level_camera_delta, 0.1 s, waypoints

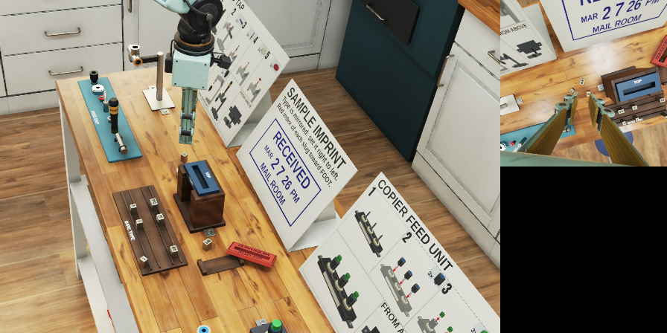R -49 1022 1296, -2 100 -1, -3 -1 -100, 28. Camera 1160, 7 65 75, 99 -10 0

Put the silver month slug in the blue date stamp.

R520540500501501498500
